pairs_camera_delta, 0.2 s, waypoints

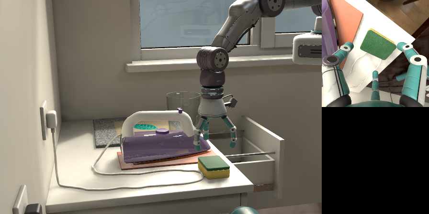R 140 97 1117, 2 97 23, 20 22 -96, 96, tips 0 -55 123, 47 27 123, -47 27 123. Camera 1232, -2 -97 -22

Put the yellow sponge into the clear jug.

position x=+1 y=+28 z=+7 rotation rx=+0.1 ry=+0.0 rz=+0.0 grip=+1 thumb thumb_x=+0 thumb_y=+0 thumb_z=+0 index index_x=+0 index_y=+1 index_z=+1 middle middle_x=+0 middle_y=+1 middle_z=+1
